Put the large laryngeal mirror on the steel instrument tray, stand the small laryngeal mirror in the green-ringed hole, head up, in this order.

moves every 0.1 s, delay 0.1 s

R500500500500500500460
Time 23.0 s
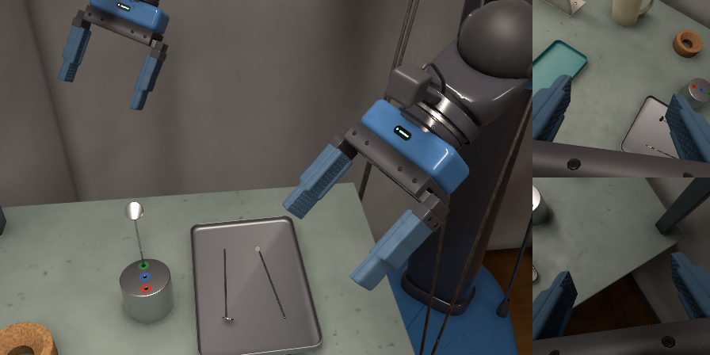C538 R440602422463580452408474529094e527579491 L509593342434564461448500586094e605577416

R502502497499500499460
R505505492498499499460
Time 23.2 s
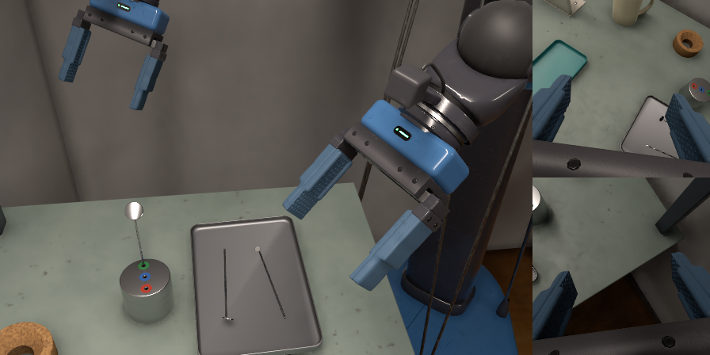C538 R440602422463580452408475529094e527579491 L509593342434564461448500586094e605577416

R511511485496498498500
R518517477494497496460
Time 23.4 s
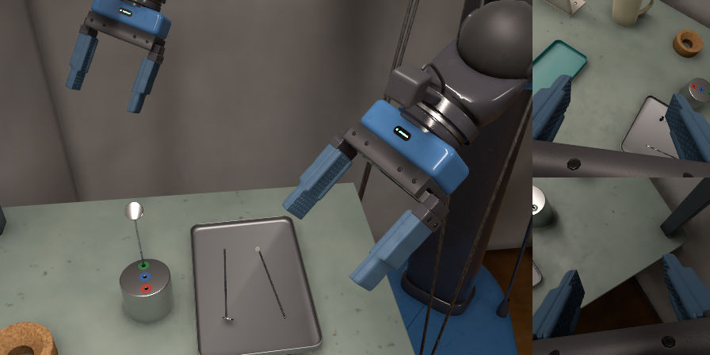C538 R442604420464579450407476529072e527579491 L509593342434564461448500586094e605577416

R523522471493497495468
R525524468492497495500
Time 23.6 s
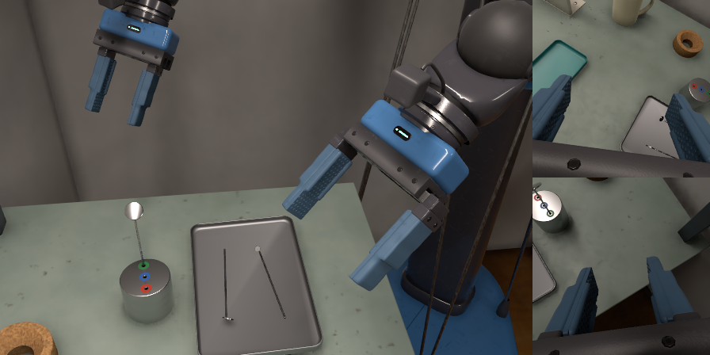C538 R446608414468578445406481528043e528579491 L509593342434564461448500586094e605577416

R526525467492497494500
R525525466492496494500
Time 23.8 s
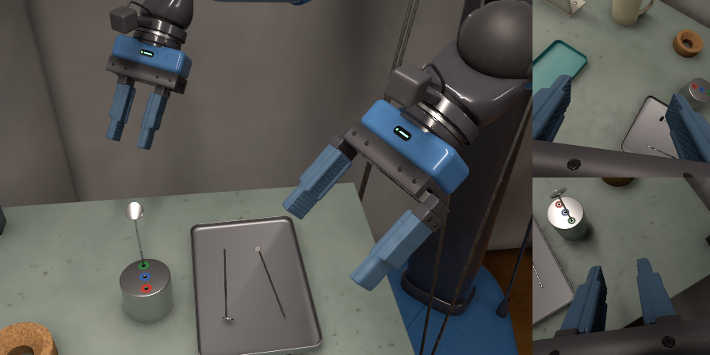C538 R452614406473575440405487527032e529579492 L509593342434564461448500586094e605577416

R520523465492496494500
R514520466492496494500
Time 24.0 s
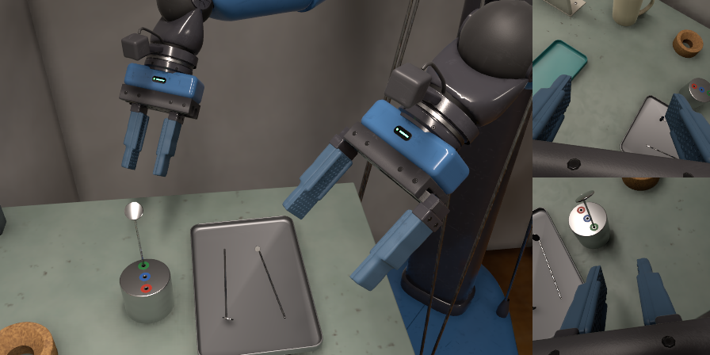C538 R457620399478573435403493524032e529579491 L509593342434564461448500586094e605577416

R508515471494497496500
R502508478497499498500
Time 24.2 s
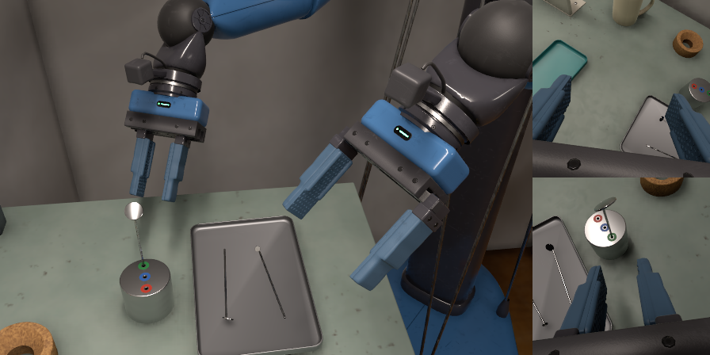C538 R460624391483570431402498522032e527578489 L509593342434564461448500586094e605577416

R500503487498499499500
hold
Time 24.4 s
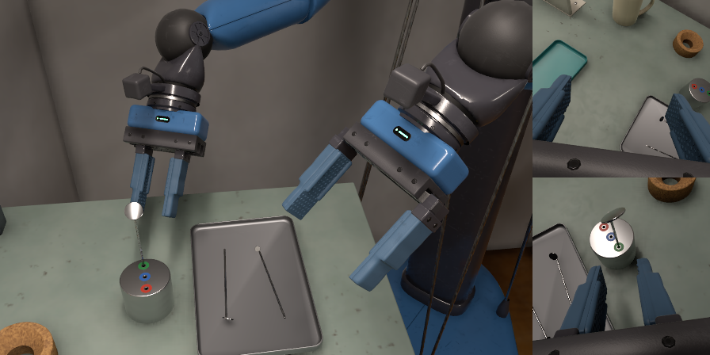C538 R460625387484569430402500522032e525578486 L509593342434564461448500586094e605577416

R500500501500500500500
hold
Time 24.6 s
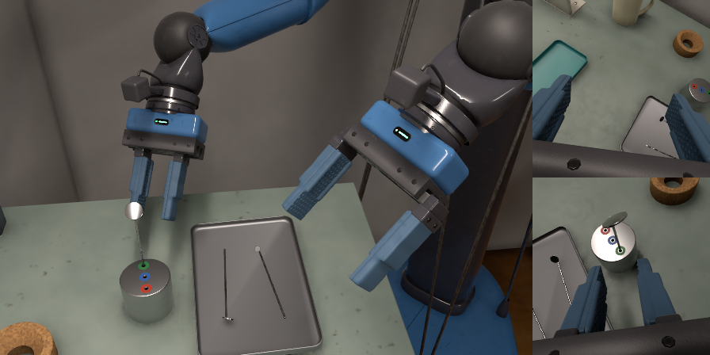C538 R460625387484569429402500521032e524578486 L509593342434564461448500586094e605577416

R500500500500500500488
R499502497
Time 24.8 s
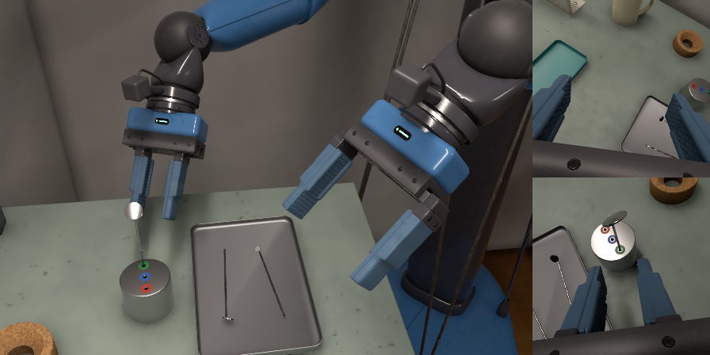C538 R460625387484569429402500521032e524578486 L509593342434564461448500586094e605577416

R499504492
R498506486
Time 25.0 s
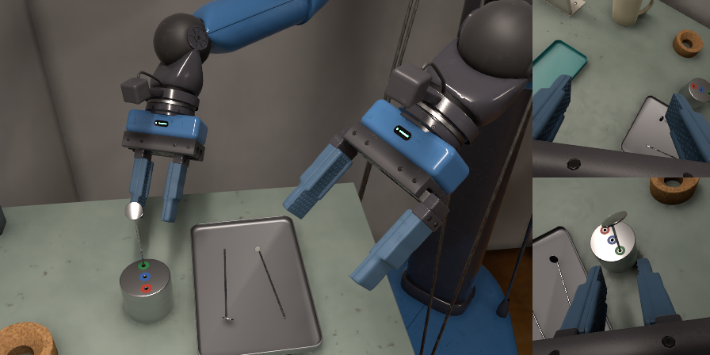C538 R460626386485569429402500521032e524578485 L509593342434564461448500586094e605577416

R497506482
R497505483
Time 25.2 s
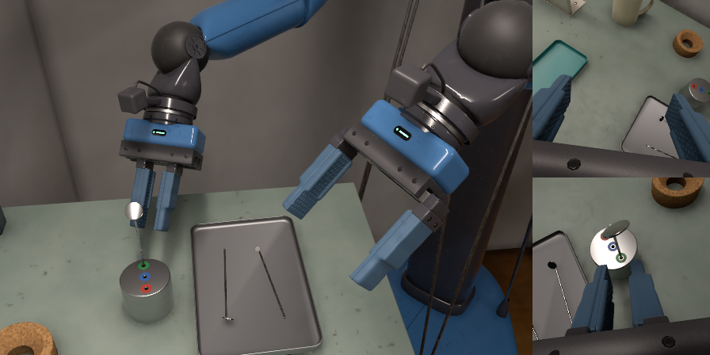C538 R459628382485569429402500521020e522577483 L509593342434564461448500586094e605577416

R497502486
R498500492
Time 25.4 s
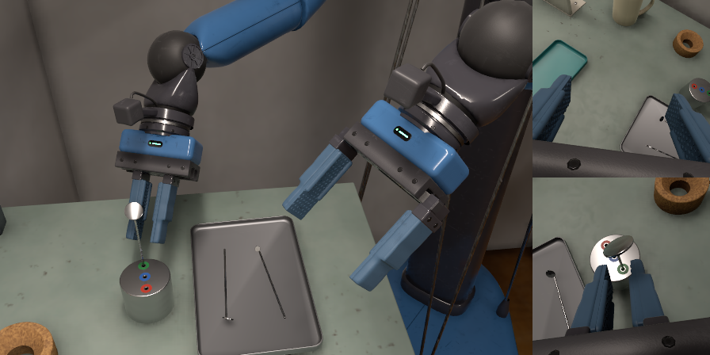C538 R458629378485569429402500521020e520577480 L509593342434564461448500586094e605577416

R500499497
hold
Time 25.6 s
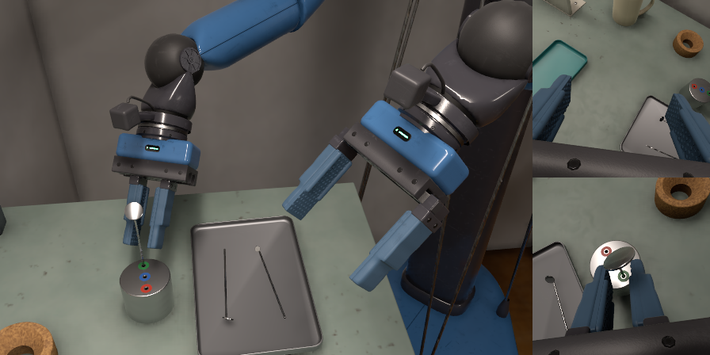C538 R458629377484569429402500521020e519576478 L509593342434564461448500586094e605577416

R500499500500500500480
hold
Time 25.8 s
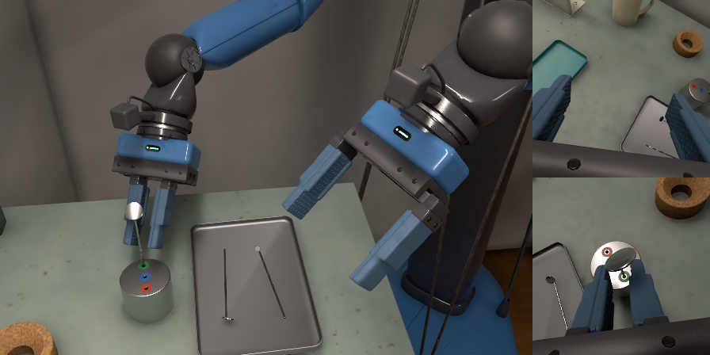C538 R458629377484569429402500521020e519576478 L509593342434564461448500586094e605577416

hold
hold
hold
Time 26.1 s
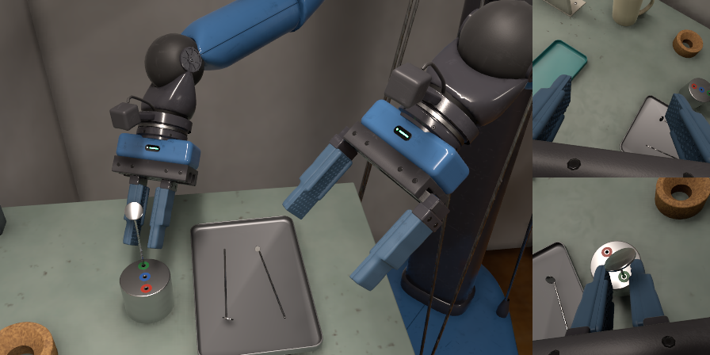C538 R458629377484569429402500521020e519576478 L509593342434564461448500586094e605577416

hold
hold
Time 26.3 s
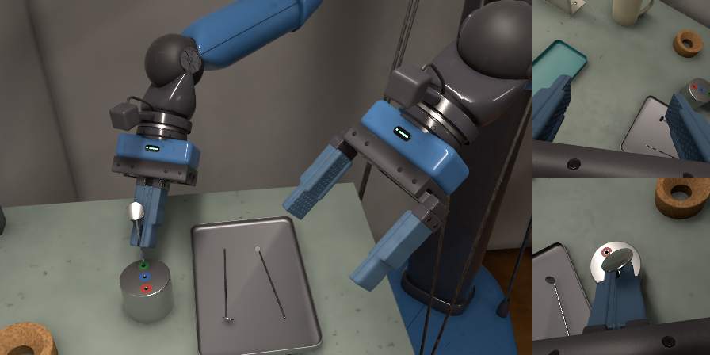C538 R458629377484569429402500521002e519576478 L509593342434564461448500586094e605577416

hold
R500492501
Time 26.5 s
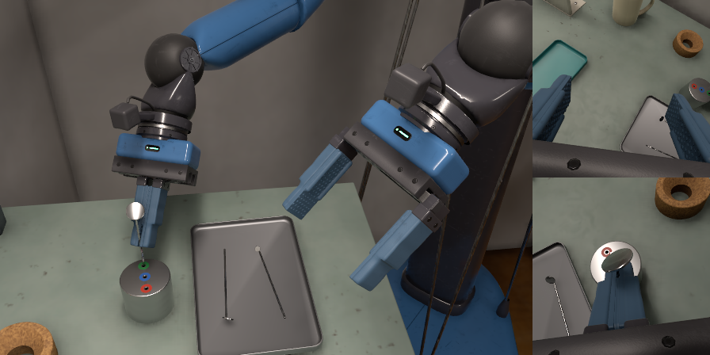C538 R458629377484569429402500521001e519576478 L509593342434564461448500586094e605577416

R500484501
R500477501
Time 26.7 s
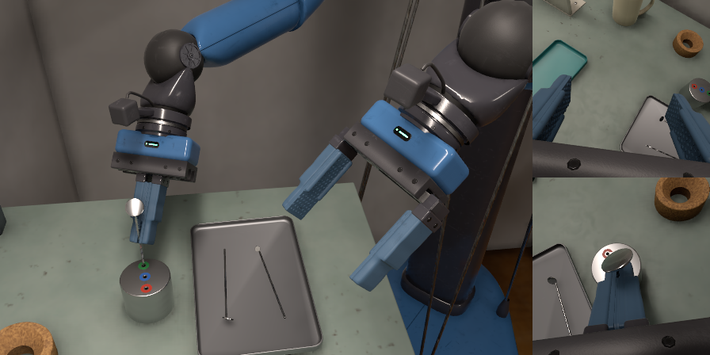C538 R458627377484569429402500521001e519576479 L509593342434564461448500586094e605577416

R501474501
R501476501
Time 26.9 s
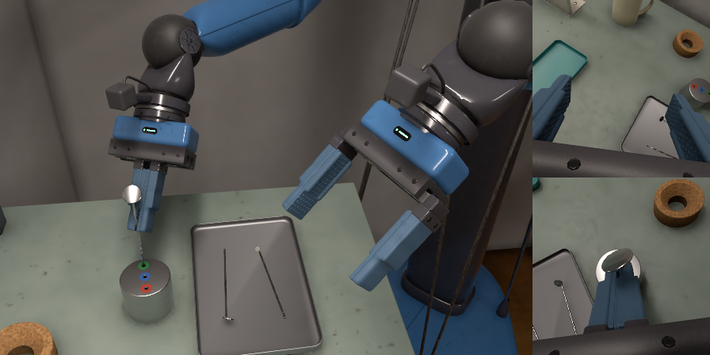C538 R458621377484569429402500521001e519576479 L509593342434564461448500586094e605577416

R500482500
R500490500
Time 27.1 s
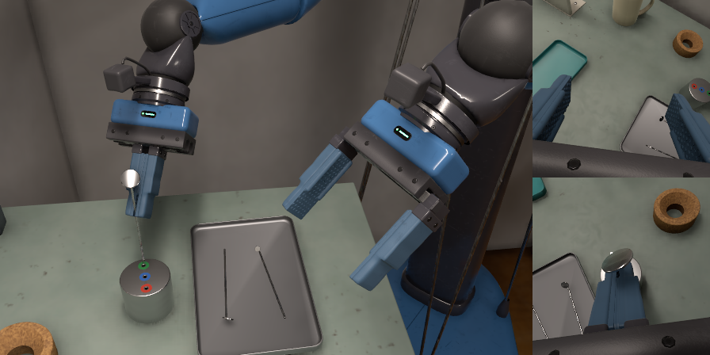C538 R458616377484569429402500521001e520577479 L509593342434564461448500586094e605577416

hold
hold
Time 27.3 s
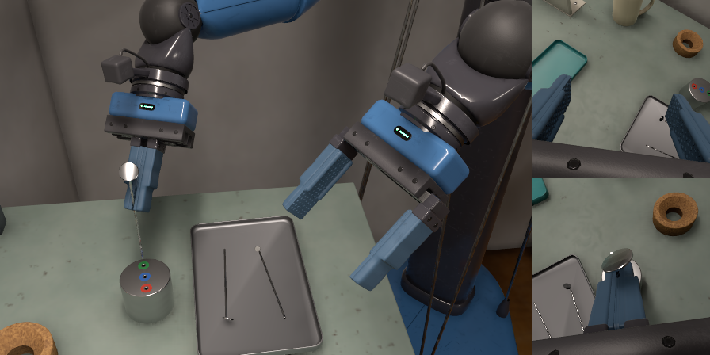C538 R458614377484569429402500521001e520576479 L509593342434564461448500586094e605577416

R502499500501497502500
R505497499501494505500
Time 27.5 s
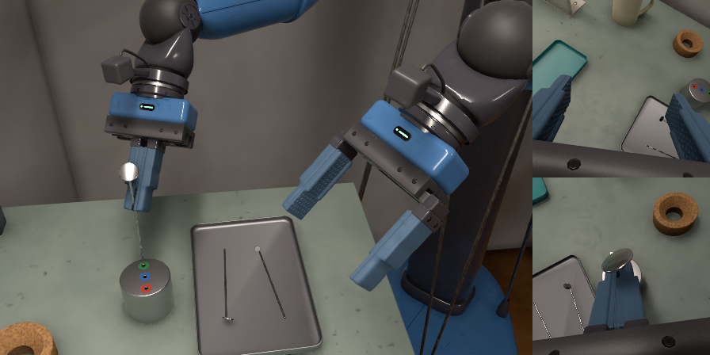C538 R458614377485569429402499521001e520576479 L509593342434564461448500586094e605577416

R507497498502491508500
R509498499503488511500
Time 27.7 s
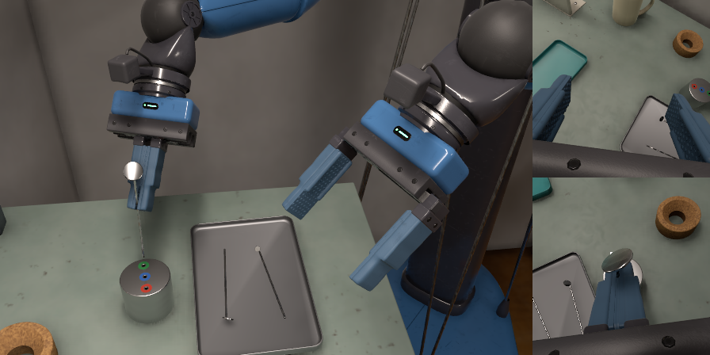C538 R460614377485569429401494515001e520577479 L509593342434564461448500586094e605577416

R510499499503487512500
R511500499502487511500
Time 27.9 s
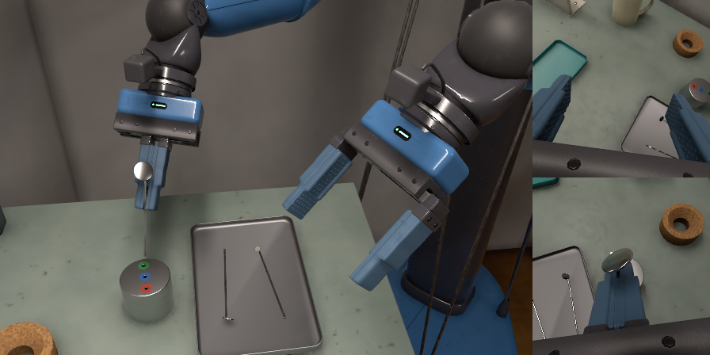C538 R462613377486570430401485505001e520577480 L509593342434564461448500586094e605577416

R511500499502486511500
R511501500503486512500
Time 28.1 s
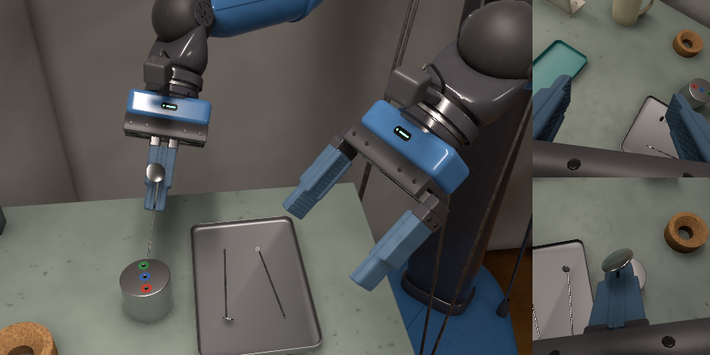C538 R464613377487570429403477495001e521577480 L509593342434564461448500586094e605577416

R511501500503486512500
R511502500502486512500
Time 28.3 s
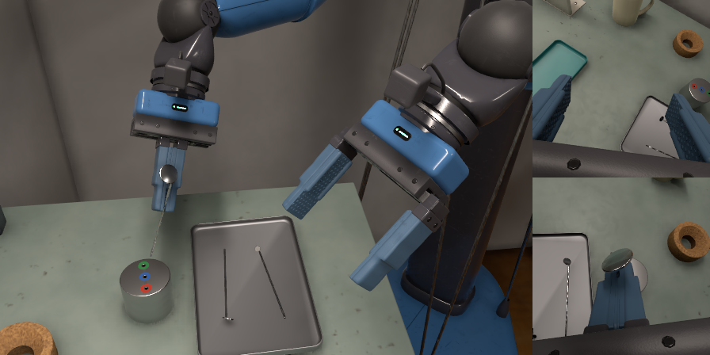C538 R466614376488570430407468483001e522577481 L509593342434564461448500586094e605577416

R512503501502486512500
R512503501502487511500
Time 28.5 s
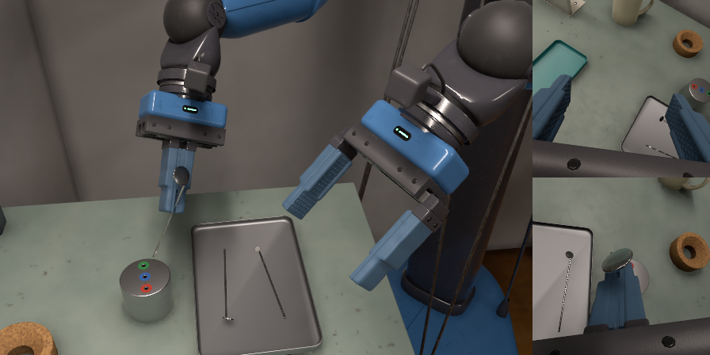C538 R469614377489570430413460473001e523577481 L509593342434564461448500586094e605577416

R511502501502487511500
R511503502502486512500
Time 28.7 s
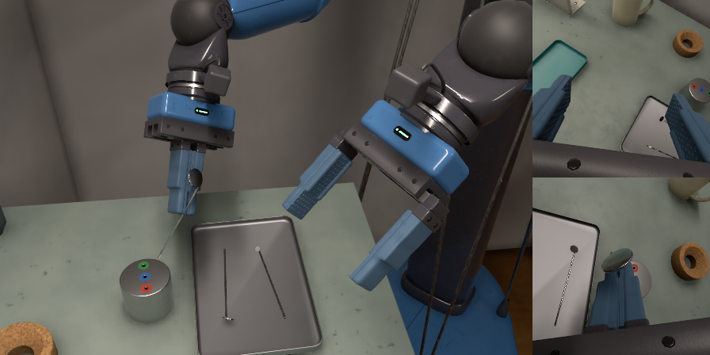C538 R471615377490571430418454466001e524578482 L509593342434564461448500586094e605577416

R512504502502486512500
R512504502502486512500
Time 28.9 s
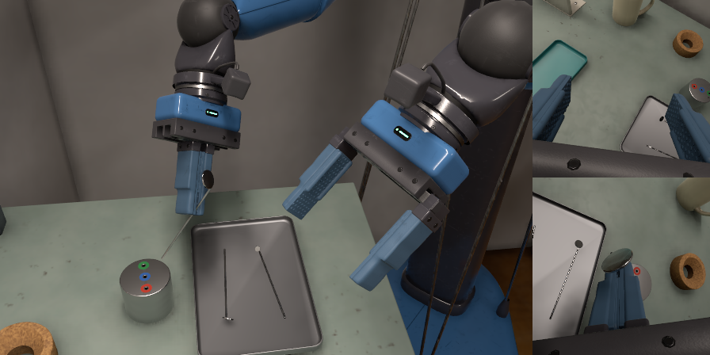C538 R474616377491571430429446454001e525578483 L509593342434564461448500586094e605577416

R511504503501486512500
R510504503501486511500
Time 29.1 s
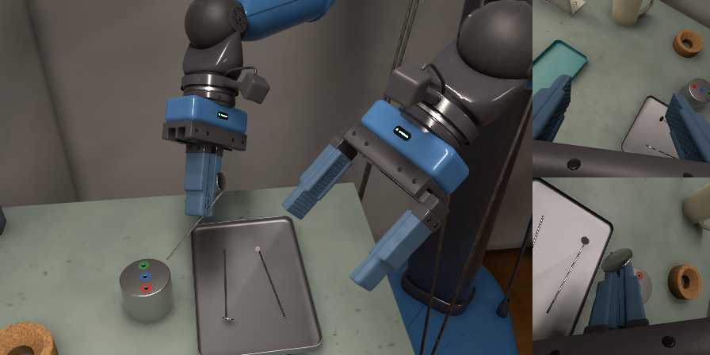C538 R477617378492571430440441446001e526578484 L509593342434564461448500586094e605577416

R510504503502486511500
R510505503502487512500
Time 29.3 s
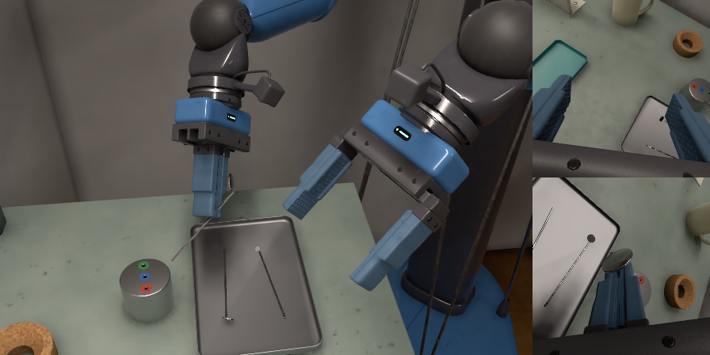C538 R479618378494571430452436440001e527578486 L509593342434564461448500586094e605577416

R510505503501487512500
R510505504501486511500
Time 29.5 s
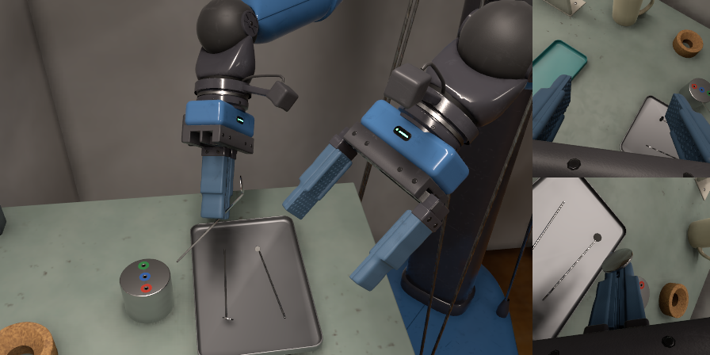C538 R481619379494572430464433435001e528578487 L509593342434564461448500586094e605577416

R509506504501486511500
R509506504501486512500
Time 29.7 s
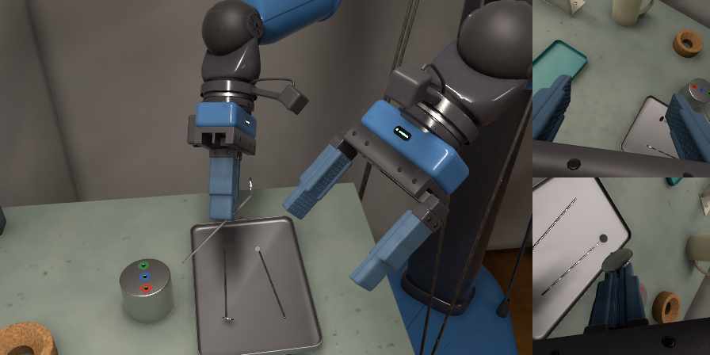C538 R483620380495572430478431431001e529578488 L509593342434564461448500586094e605577416

R509506504501486512500
R508506504501486511500
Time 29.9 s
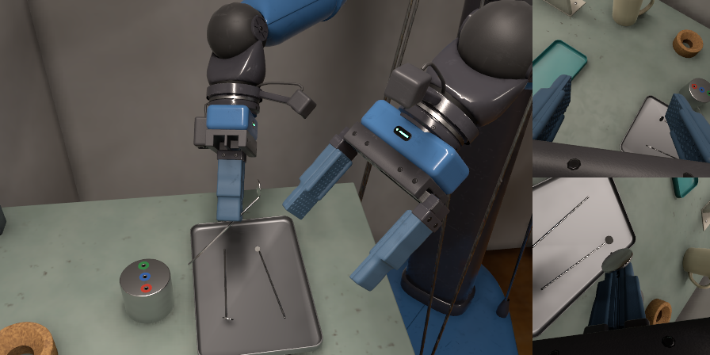C538 R485622381496572431492430429001e530579489 L509593342434564461448500586094e605577416

R507506504501486511500
R506506504501486511500
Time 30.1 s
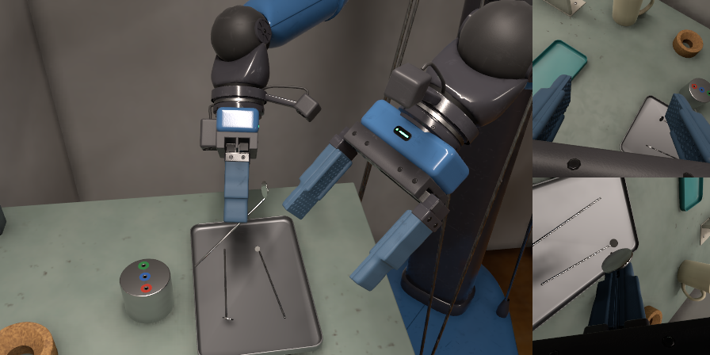C538 R487623382498572431506431428001e530579490 L509593342434564461448500586094e605577416

R505506504500486511500
R505506504500486512500
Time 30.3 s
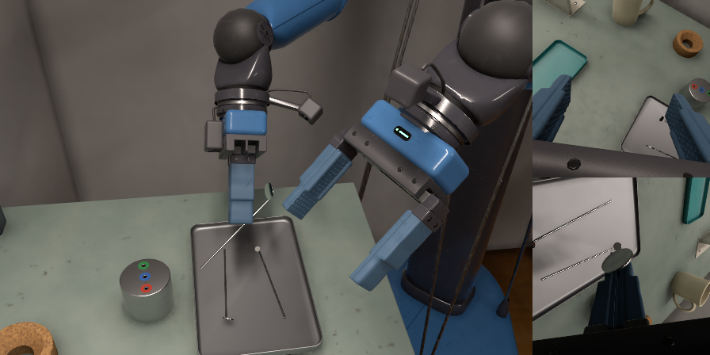C538 R488624382499572431520433429001e531579491 L509593342434564461448500586094e605577416

R505507504501486512500
R505507503501486511500
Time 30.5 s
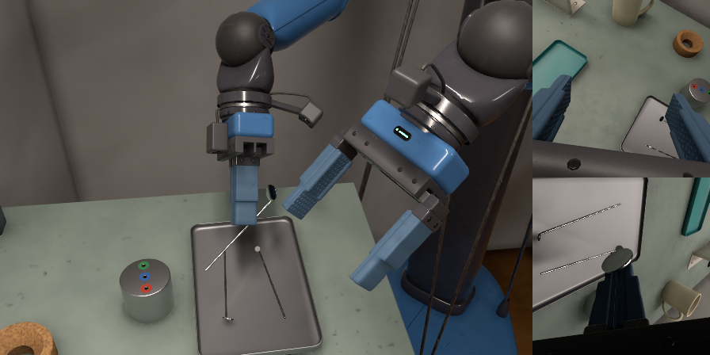C538 R489626383499572431534435432001e531579492 L509593342434564461448500586094e605577416

R504506503500486511500
R502506504500486512500
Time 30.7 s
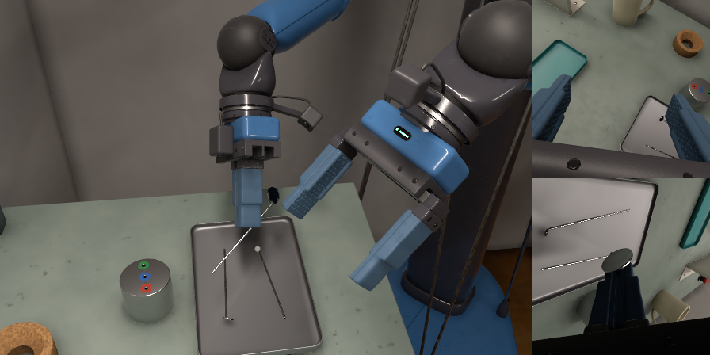C538 R491627384501573431547439436001e531579492 L509593342434564461448500586094e605577416

R501507504500486512500
R501506503500486511500
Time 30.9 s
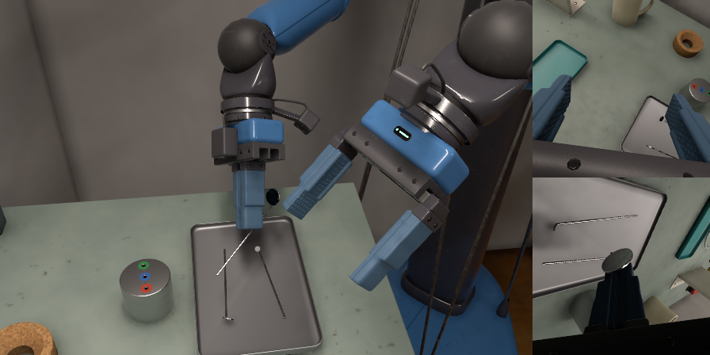C538 R491629385502573432559444442001e532579493 L509593342434564461448500586094e605577416

R501506502500486511500
R501506502500486511500
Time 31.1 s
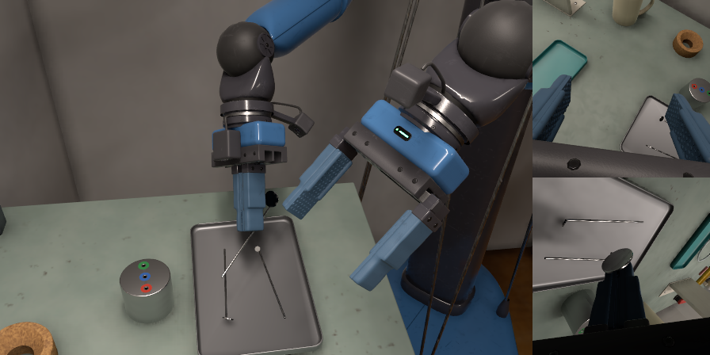C538 R491630385503573432570450449001e532579493 L509593342434564461448500586094e605577416

R500506502500486512500
R499505502499486512500
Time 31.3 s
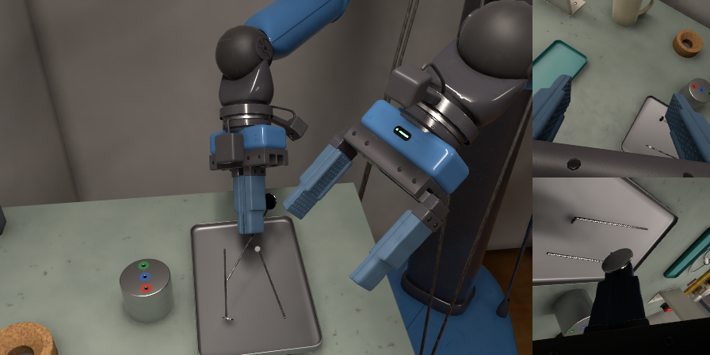C538 R491632386504573432579456457001e532579493 L509593342434564461448500586094e605577416

R498505502499486511500
R498506501500486511500
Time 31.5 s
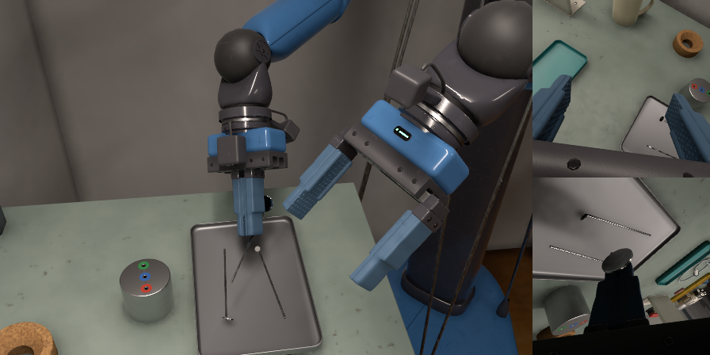C538 R491633386504573432585462465001e532579492 L509593342434564461448500586094e605577416

R497506501499486511500
R497505501499486511500
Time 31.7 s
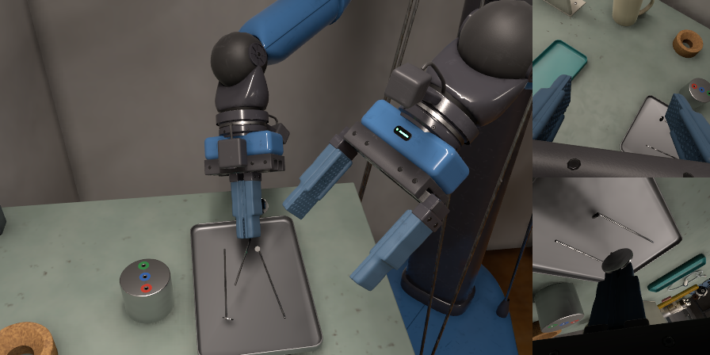C538 R490635386506573432593472477001e531579492 L509593342434564461448500586094e605577416

R496505500499486512500
R496505500499486512500
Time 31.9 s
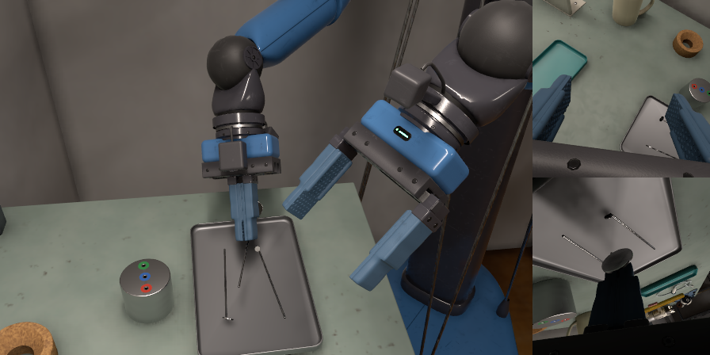C538 R490636386507573432597480488001e531579491 L509593342434564461448500586094e605577416

R496505500499486511500
R496506499499487510500
